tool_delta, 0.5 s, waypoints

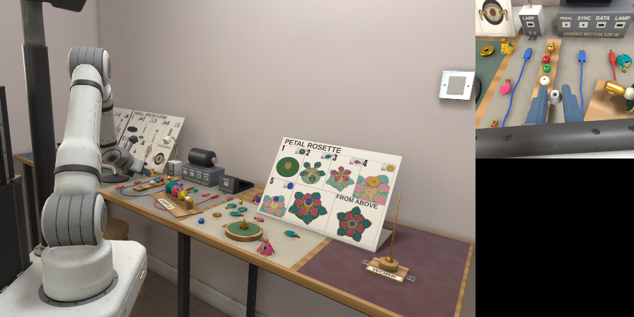R -357 395 1328, 37 56 74, 89 1 -45, 19. Base. Camera 475, 1 23 97, 100 -5 0

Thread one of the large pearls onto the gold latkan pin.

R514621461480500512496
